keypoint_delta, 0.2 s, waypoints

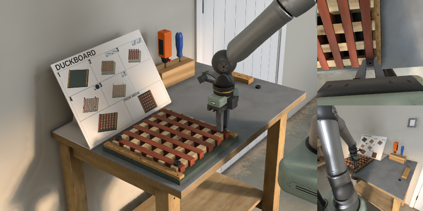R 179 838 1453, 0 100 0, 64 0 77, 20. Base. Camera 897, -2 46 89, 100 4 0

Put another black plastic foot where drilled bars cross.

R500509500511499515487499485 B500499500
